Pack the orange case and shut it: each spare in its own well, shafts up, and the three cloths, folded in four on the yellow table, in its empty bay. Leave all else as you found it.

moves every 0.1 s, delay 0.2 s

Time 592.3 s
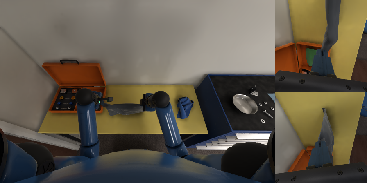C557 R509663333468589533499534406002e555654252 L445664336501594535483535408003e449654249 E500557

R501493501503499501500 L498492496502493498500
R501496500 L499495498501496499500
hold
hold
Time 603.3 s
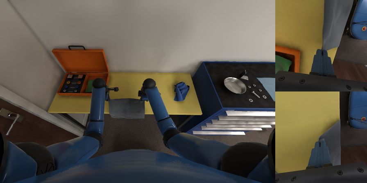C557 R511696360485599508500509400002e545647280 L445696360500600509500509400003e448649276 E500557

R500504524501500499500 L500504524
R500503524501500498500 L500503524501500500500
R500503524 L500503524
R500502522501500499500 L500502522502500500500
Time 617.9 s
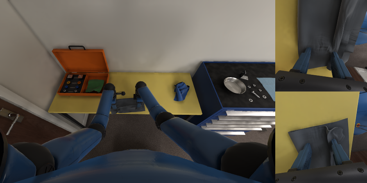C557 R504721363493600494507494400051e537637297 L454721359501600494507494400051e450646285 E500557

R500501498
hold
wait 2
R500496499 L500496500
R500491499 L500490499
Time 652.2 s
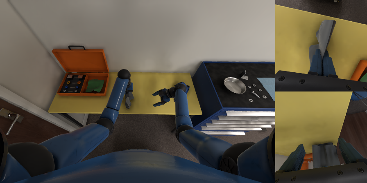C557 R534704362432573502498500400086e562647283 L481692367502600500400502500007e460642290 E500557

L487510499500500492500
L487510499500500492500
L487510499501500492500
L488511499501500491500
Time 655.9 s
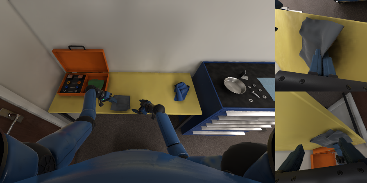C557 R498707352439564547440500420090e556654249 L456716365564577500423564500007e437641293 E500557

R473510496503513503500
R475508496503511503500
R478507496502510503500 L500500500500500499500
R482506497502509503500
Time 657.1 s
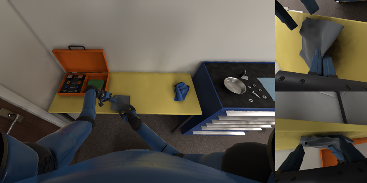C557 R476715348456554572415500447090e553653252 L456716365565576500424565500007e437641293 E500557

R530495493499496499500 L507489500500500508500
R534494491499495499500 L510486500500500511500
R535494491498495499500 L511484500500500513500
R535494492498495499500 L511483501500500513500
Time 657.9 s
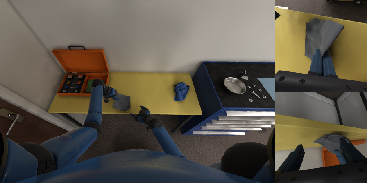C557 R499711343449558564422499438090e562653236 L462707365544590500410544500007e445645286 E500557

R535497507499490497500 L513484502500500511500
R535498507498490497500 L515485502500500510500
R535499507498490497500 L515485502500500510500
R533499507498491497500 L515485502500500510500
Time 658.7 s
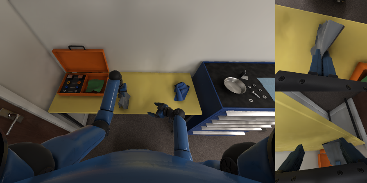C557 R530708346438564545442500419090e556654243 L474694367510599501401510500007e456644288 E500557

L520495500499500504500
R500500500500500500500 L521496500500500503500
L522498500500500503500
L523499501500500502500
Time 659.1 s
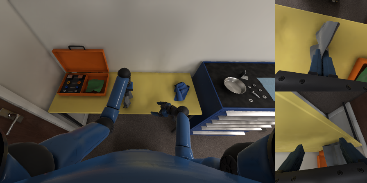C557 R536708347437566541446500416090e556654247 L482689367498600500400498500007e461642291 E500557

L522500501500500502500
L522499501501500503500
L522499500501500503500
L518499500500500502500
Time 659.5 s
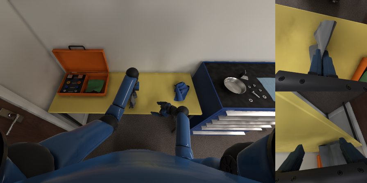C557 R536708347437566541446500416090e556654247 L492689368494600500400494500007e467639294 E500557

L513499500
L507499500
L502499500500500500500
hold
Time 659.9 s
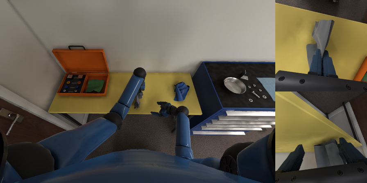C557 R536708347437566541446500416090e556654247 L500689368491600500400491500007e471637296 E500557

hold
hold
hold
hold
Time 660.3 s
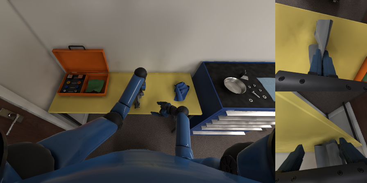C557 R536708347437566541446500416090e556654247 L501689368491600500400491500007e472636296 E500557

hold
hold
hold
hold
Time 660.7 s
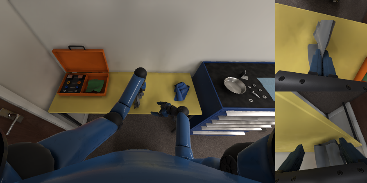C557 R536708347437566541446500416090e556654247 L501689368491600500400491500007e472636296 E500557

hold
hold
hold
hold
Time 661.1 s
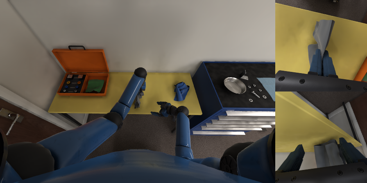C557 R536708347437566541446500416090e556654247 L501689368491600500400491500007e472636296 E500557

hold
hold
hold
hold
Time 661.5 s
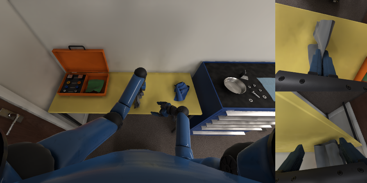C557 R536708347437566541446500416090e556654247 L501689368491600500400491500007e472636296 E500557

hold
hold
hold
hold
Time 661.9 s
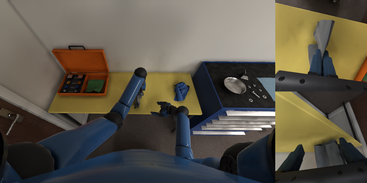C557 R536708347437566541446500416090e556654247 L501689368491600500400491500007e472636296 E500557

hold
hold
hold
L494503500500500502500
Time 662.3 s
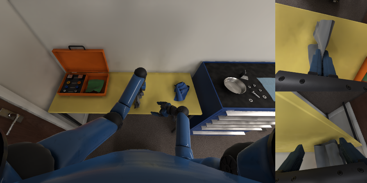C557 R536708347437566541446500416090e556654247 L501689368491600500400491500007e472636296 E500557

L488507500500500503500
L485507500
L484504500
L484504499
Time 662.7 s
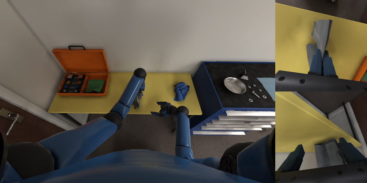C557 R536708347437566541446500416090e556654247 L498690368488599500401488500007e471637296 E500557

L484504499
L483503500
L484504499
L484505499
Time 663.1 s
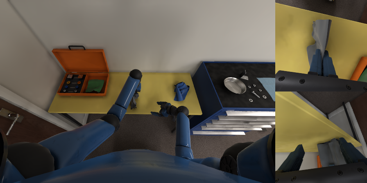C557 R536708347437566541446500416090e556654247 L491692368488599500401488500007e468639294 E500557

R499500500 L484504500
R493500499500501500500 L484505499500500499500
R487500498501502501500 L485506499500500497500
R484501498501503501500 L486506499500500496500
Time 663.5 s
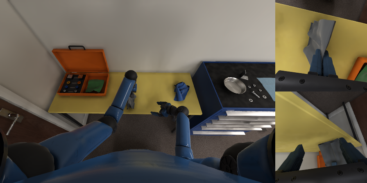C557 R536708347437566541446500416090e556654247 L485694368488599500401488500007e464641292 E500557

R482501497501503501500 L486506499500500496500
R482501497501503501500 L485507498500500496500
R482501498501504502500 L486507499500500495500
R482500498501504502500 L487507499500500495500
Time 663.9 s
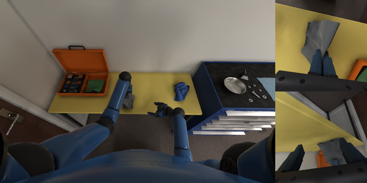C557 R529709347437565544443500418090e556653243 L478697367494600500400494500007e460642290 E500557

R482500498501503501500 L488508499500500494500
R482501497502503501500 L488509499500500492500
R482501497502503502500 L489510499500500491500
R482500498501503502500 L490511499500500491500
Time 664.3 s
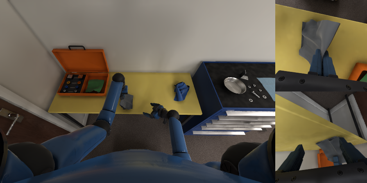C557 R521709346439563548438500421090e556653240 L472700367502600500400502500007e456644288 E500557

R482501498501503501500 L490511499500500490500
R482501498501503501500 L490511499500500490500
R482501498501503502500 L491511499500500490500
R482501499501503502500 L491510499500500490500
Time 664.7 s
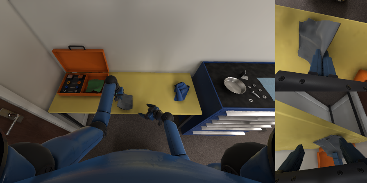C557 R513710345440560552434500424090e558653237 L467705366517599500401517500007e452645287 E500557

R482501499501503501500 L490509499500500490500
R482502500501503501500 L491509499501500490500
R482502501500503501500 L492508499500500489500
R483502503500503500500 L493507499500499489500
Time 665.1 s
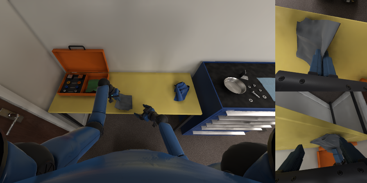C557 R506710344441559556431500427090e559653237 L463710366530595500405530500007e447645287 E500557

R483503503500503500500 L493506499500499489500
R482503503500503500500 L493506498500500488500
R482503504500502500500 L493505499500500488500
R483503504500502500500 L493505499500500489500
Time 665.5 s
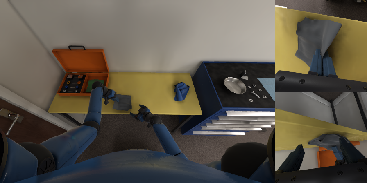C557 R497712345444558559427500431090e560653240 L460714365547588500412547500007e443644288 E500557

R483503504500503500500 L494505498500500490500
R485503503 L496502499
R488502503500502500500
R494501501 L500499500500500500500
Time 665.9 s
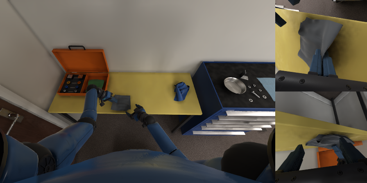C557 R489713347447558561425500434090e558654245 L457716365562579500421562500007e438642292 E500557

R498500500
hold
L500500500
hold
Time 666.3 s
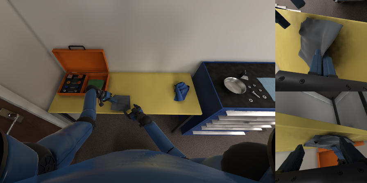C557 R485714348448558562423500436090e557654248 L456716365563578500422563500007e438641292 E500557

L498501499500498497500
L496501499501496494500
L496501499501495494500
L496501498501496494500
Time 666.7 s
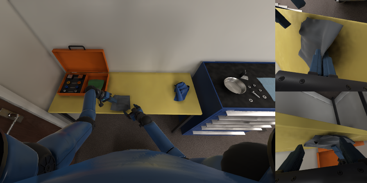C557 R485714348448558562423500436090e557654247 L456716364565576502424565498007e437641292 E500557

L496501498501496494500
L496501498500495494500
L496501498500495493500
L496501499501495493500
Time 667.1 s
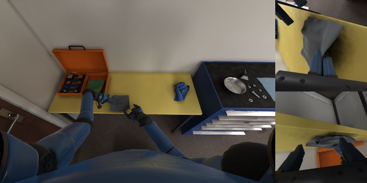C557 R485714348448558562423500436090e557654248 L454717364572569507431572494007e435641291 E500557

L495501499501495494500
L495501498501496494500
L496501498501496494500
L496501499500495495500
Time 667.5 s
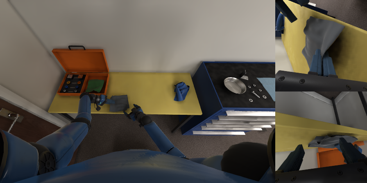C557 R485714348448558562423500436090e557654248 L452718363577563513438578490007e432641291 E500557

L497500499500497497500
hold
hold
hold
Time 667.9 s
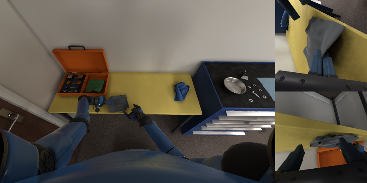C557 R485714348448558562423500436090e557654248 L451718363580557518444582488007e430641291 E500557

L501500500500500500511
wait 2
L499499500500500499511
L495496499
L491493498
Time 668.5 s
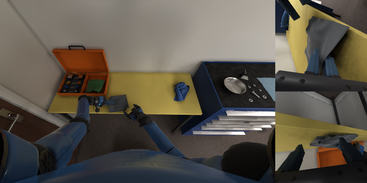C557 R485714348448558562423500436090e557654248 L451718363580557518445582488015e430641291 E500557

L490492497
L489491497
L489491497
L490491497500500500503
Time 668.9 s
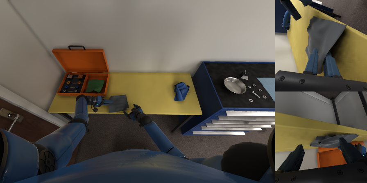C557 R485714348448558562423500436090e557654247 L447716362581556518445583488019e429641290 E500557

L491491498
L493492498499501501507
L496493498499501505500
L500492498498500510504
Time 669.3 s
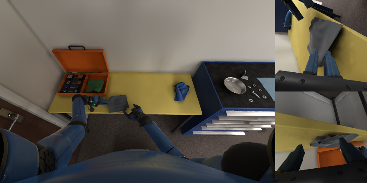C557 R485714348448558562423500436090e557654248 L443712361581556518445583488019e428642287 E500557

L504492499497500513500
L506492499497501513505
L507492499498501513500
L506492500497501514505
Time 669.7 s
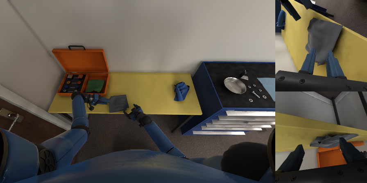C557 R485714348448558562423500436090e557654248 L442708360572567516434574485030e433645282 E500557

L507492501497501514500
L508494501497501514506
L511496501497501514500
L514497502498501514505
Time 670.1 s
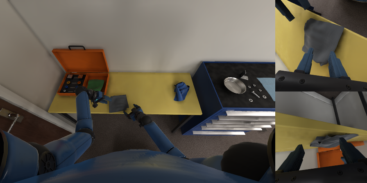C557 R485714348448558562423500436090e557654248 L445705360557582512420558484040e438648279 E500557

L516499503498502513500
L517500503498502513506
L517499504498502514500
L516499504497502514503
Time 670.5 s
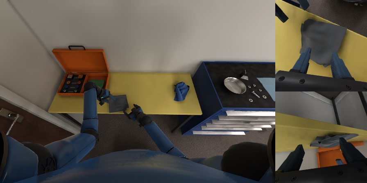C557 R485714348448558562423500436090e557654248 L451704361538592507409539484051e443648279 E500557

L513499503498501511500
L510500502498501508500
L506500501499501505500
hold
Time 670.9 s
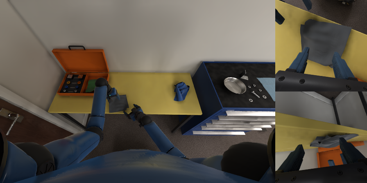C557 R485714348448558562423500436090e557654247 L458703363519598503403519485060e448647281 E500557

hold
hold
R504498503500495500500
R508496506500490500500
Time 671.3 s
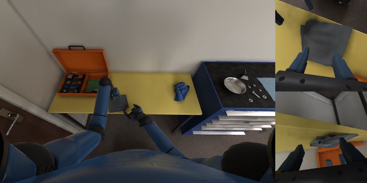C557 R485714348448558562423500436090e557654248 L459703363514599502402515485060e449647282 E500557

R511494509500486501500
R512493510500483501500
R511493511501482501500
R508493512501482501500
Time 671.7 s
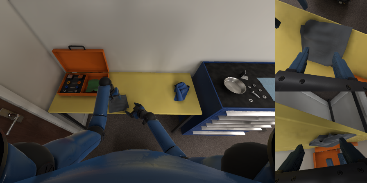C557 R488713350440558555433499426090e556654249 L459703363515599502402515485060e449647282 E500557

R505495512501482500500
R502496513501482500500
R498497514500482501500
R496497515500482501500
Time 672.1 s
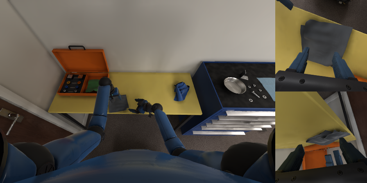C557 R492710355426556537456500410090e554653260 L459703363515599502402515485060e449647282 E500557

R495498515500482501500
R495498514500483501500
R495498512500486500500
R497499508500490500500 L500499500
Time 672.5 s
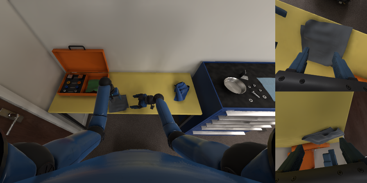C557 R491709361418555518479500402090e551648279 L459703363515599502402515485060e449647282 E500557

R498499504500495500500
hold
hold
hold
